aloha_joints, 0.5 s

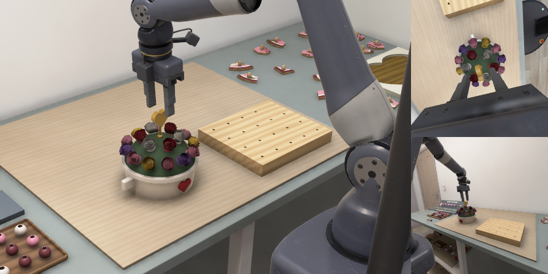R joints -13 38 71 -5 71 102, 555 101 205, 0 -8 -100, -100 -6 0, 48. Torso joints 530. Base. Camera -461 935 881, 63 -60 -50, -68 -74 3
[-0.235, 0.667, 1.247, -0.085, 1.246, 1.778, 0.44, 0.530, 0.000, 0.000, 0.000]

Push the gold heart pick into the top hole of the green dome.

[-0.241, 0.432, 1.373, -0.082, 1.358, 1.774, 0.54, 0.530, 0.000, 0.000, 0.000]
